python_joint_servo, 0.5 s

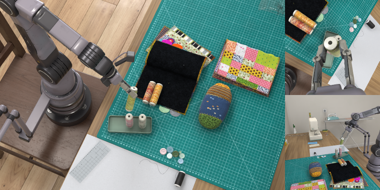R joints 13 -17 122 15 42 -76, 314 -39 190, 57 4 -82, 68 -59 44, 24. Camera 586 -585 1550, -16 37 -92, 92 39 0
arm.servo_j([0.228, -0.291, 2.133, 0.253, 0.731, -1.325])
arm.gripper.move(0.024)

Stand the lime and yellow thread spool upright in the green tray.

arm.servo_j([0.735, -0.261, 2.286, 0.844, 0.926, -1.917])
arm.gripper.move(0.015)
